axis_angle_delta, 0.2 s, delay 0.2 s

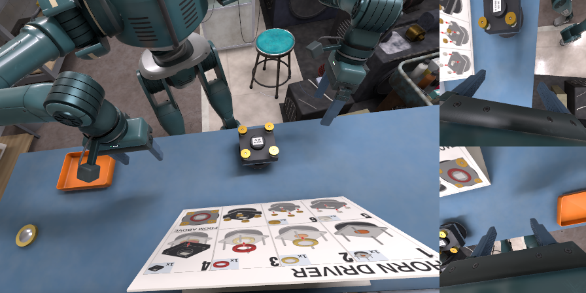R 428 -190 164, -1 0 -100, -34 -94 1, 72. L 485 264 122, 17 -33 -93, -79 51 -33, 110. Base. Camera 705 -56 587, -45 8 -89, 41 90 -13

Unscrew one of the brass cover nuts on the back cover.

right position: 0.0 0.0 0.0
left position: -0.9 -8.2 1.8; rotation: 0.25 -0.06 -0.97 33.8
base: 0.0 0.0 0.0
